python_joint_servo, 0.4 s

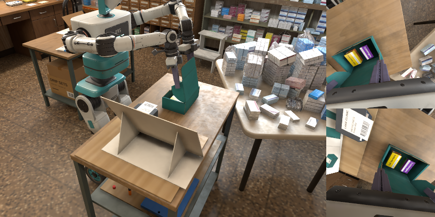R joints 104 16 -97 79 -89 82 43, 568 -52 171, 24 1 -97, -32 95 -7, 2. L joints 113 31 -109 90 -83 76 44, 556 158 171, 24 2 -97, 22 97 7, 2. Torso joints 386. Base. Camera 1050 -1058 811, -40 71 -58, 86 51 3
right.servo_j([1.808, 0.285, -1.692, 1.375, -1.550, 1.437, 0.759])
right.gripper.move(0.002)
left.servo_j([1.966, 0.548, -1.907, 1.578, -1.446, 1.329, 0.765])
left.gripper.move(0.002)
torso.move(0.386)
base.move(0.000, 0.000, 0.000)

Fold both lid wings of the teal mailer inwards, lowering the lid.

right.servo_j([1.807, 0.269, -1.690, 1.390, -1.563, 1.428, 1.207])
right.gripper.move(0.000)
left.servo_j([1.971, 0.525, -1.911, 1.591, -1.457, 1.315, 1.222])
left.gripper.move(0.000)
